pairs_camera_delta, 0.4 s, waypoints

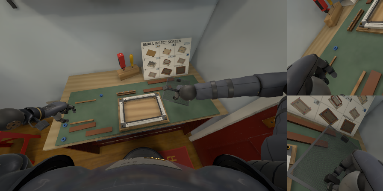R 218 12 648, 1 56 83, 32 -78 53, 2, tips 16 35 124, 16 59 126, 7 45 63, -10 42 56, -22 41 51. L -405 112 530, 0 57 82, -30 78 -55, 24, tips 15 -20 125, 15 -74 126, 6 -44 74, -10 -40 66, -21 -39 60. Base. Head 0 55. Camera 1455, 0 -57 -82

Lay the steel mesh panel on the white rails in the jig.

R: position x=-31 y=+3 z=-8 rotation rx=+0.8 ry=-14.4 rz=-20.4 grip=-2 thumb thumb_x=+1 thumb_y=+11 thumb_z=-4 index index_x=+2 index_y=-12 index_z=-4 middle middle_x=+0 middle_y=-1 middle_z=+1 ring ring_x=+0 ring_y=+0 ring_z=+0 little little_x=+0 little_y=+0 little_z=+0 | L: position x=+0 y=+0 z=+0 grip=-1 thumb thumb_x=+0 thumb_y=+0 thumb_z=+0 index index_x=+0 index_y=+1 index_z=+0 middle middle_x=+0 middle_y=+0 middle_z=+0 little little_x=+0 little_y=+0 little_z=-1 | base forward=+0 left=+0 turn_left=+0.0
